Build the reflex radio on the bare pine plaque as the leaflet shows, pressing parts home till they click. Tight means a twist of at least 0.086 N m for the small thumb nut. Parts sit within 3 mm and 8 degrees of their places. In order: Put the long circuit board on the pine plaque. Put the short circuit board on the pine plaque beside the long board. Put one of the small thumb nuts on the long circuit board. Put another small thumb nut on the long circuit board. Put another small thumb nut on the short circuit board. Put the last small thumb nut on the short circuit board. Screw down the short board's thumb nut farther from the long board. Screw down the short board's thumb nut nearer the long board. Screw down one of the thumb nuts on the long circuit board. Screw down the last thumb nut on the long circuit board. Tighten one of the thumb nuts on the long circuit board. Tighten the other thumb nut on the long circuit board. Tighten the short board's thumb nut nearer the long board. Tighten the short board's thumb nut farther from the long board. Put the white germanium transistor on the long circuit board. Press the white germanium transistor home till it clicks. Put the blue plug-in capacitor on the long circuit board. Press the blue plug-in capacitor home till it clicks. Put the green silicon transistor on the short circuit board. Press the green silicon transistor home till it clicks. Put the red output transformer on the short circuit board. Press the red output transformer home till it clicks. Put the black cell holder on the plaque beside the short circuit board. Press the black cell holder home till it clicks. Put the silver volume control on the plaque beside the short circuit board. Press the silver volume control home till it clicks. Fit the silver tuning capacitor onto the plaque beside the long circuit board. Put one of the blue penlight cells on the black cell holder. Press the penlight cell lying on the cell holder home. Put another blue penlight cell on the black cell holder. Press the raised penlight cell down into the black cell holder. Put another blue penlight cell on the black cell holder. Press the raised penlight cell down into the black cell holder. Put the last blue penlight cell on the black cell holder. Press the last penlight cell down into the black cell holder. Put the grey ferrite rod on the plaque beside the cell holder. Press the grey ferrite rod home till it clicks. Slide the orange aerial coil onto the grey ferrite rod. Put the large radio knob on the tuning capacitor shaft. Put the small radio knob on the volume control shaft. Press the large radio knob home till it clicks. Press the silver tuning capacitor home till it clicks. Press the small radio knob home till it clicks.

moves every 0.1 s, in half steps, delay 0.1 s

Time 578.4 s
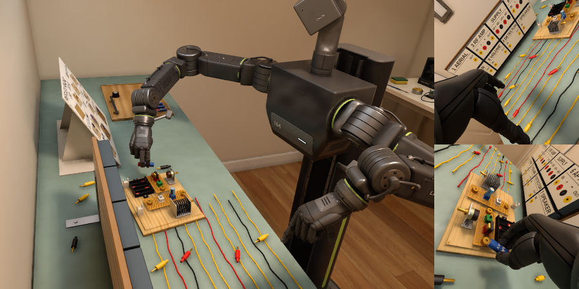C530 R458657483498600499517500401009t513528604i520550605m506550604r491536547l482535543e480600569 L556628382500600500600500508060t513511603i513412604m505464562r491467556l482467551e650607391

R516524396496446502500
R512522438496468502500
hold
R505506491498494501500
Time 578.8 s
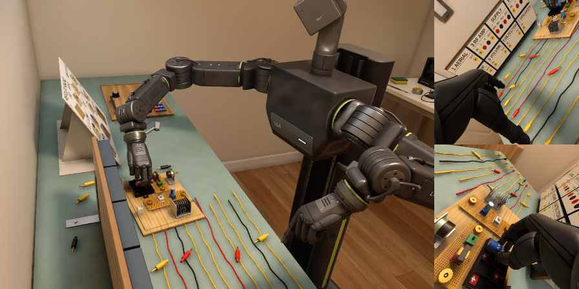C530 R460660467498600498543499410009t513528604i520550605m506550604r491536547l482535543e477604555 L557629382500600500600500508060t513511603i513412604m505464562r491467556l482467551e650608391

hold
hold
hold
hold
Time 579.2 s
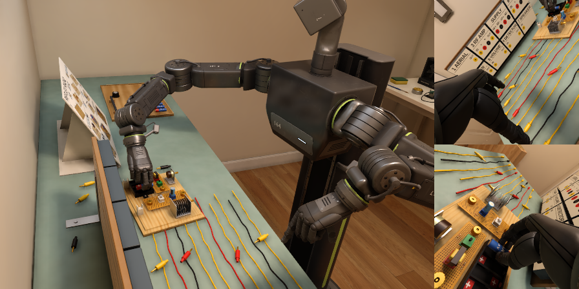C530 R460661465498600498545499411009t513528604i520550605m506550604r491536547l482535543e477605553 L557628382500600500600500508060t513511603i513412604m505464562r491467556l482467551e650608391

hold
R500498504
R498498505
hold
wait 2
